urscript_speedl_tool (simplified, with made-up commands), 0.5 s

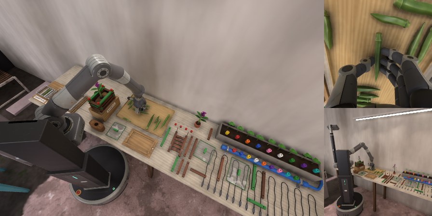R -133 1111 766, 0 100 0, 31 0 95, 12, tips 0 -20 176, 30 16 178, 0 16 179, -30 16 178. Base. Camera 1139, 5 81 58, 100 -6 0

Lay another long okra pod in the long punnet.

speedl(in_tool([0.042, 0.030, -0.136, 0.00, 0.00, 0.11]), a=5)
rq_move(255)
set_thumb([0.000, 0.000, 0.000])
set_index([0.000, 0.000, 0.000])
set_middle([0.000, 0.000, 0.000])
set_ring([0.000, 0.000, 0.000])
set_base([0.000, 0.000, 0.000])
